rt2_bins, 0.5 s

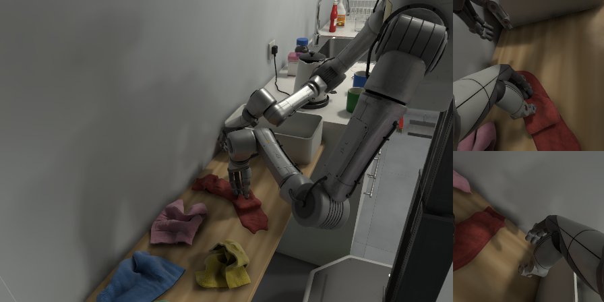R 589 -40 91, -1 0 -100, 100 7 -1, 59, tips 12 13 134, 25 88 136, 6 89 135, -11 89 132. L 485 134 34, -21 26 -94, -58 74 33, 20, tips 16 -32 134, 24 -69 135, 6 -69 135, -11 -69 131. Camera 139 1014 818, 35 -77 -54, -92 -38 -6

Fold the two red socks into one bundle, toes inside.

0 128 128 128 128 128 128 109 128 128 128 128 128 128 128 128 128 128 128 128 122 134 147 113 115 127 181 127 131 128 128 126 128 128 125 128 128 124 128
